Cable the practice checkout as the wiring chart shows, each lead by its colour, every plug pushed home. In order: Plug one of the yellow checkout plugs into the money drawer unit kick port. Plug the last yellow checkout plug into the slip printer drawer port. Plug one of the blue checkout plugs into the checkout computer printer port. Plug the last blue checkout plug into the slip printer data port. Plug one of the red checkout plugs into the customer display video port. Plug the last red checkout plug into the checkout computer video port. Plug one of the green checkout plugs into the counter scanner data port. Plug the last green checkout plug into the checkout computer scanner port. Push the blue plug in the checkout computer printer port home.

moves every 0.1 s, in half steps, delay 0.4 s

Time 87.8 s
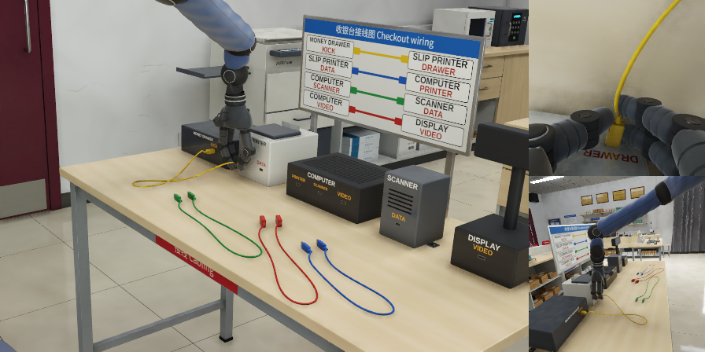C519 R483648721505600505429500570002t500486676i515505677m485515677e445513625

R485458490t500493501i500514501m500505501
R476444482498500504500t500497501i500506501m500503501
R467440473493500507500i500501500m500501500e500476484
R465448472491500507500t500501500i500498500e501476490
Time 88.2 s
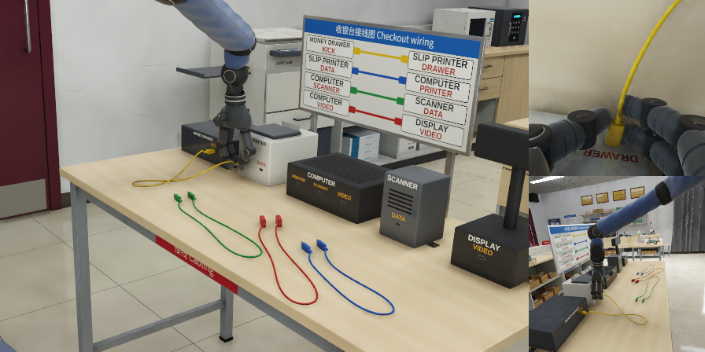C519 R483647721505600505429500570011t500482676i515513677m485517677e445513625

R468460475493500505500
R479478486
R490490495498500504500
hold
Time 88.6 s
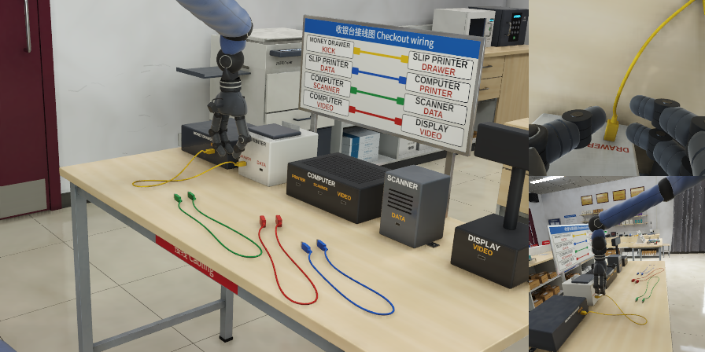C519 R478636717503600503428500570021t500478677i515522678m485520678e445509620

hold
R476496478t500505500i500496500m500496500
R456496456500498500500i500495500m500495500
R455496447498488498500t500505500i500495500
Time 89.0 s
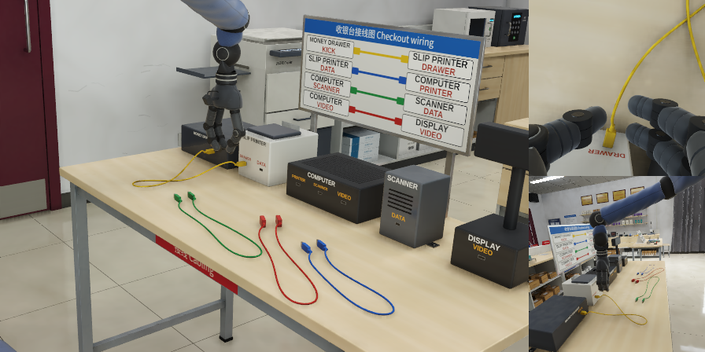C519 R475633714500600501428500570020t500478677i515520678m485520678e444506618

R462496458498478498500t500505500i500495500m500495500
R471498467498470498500t500505500i500495500m500495500
R477498472498466498500t500505500i500495500m500495500
R479498472496464496500t500505500i500495500m500495500
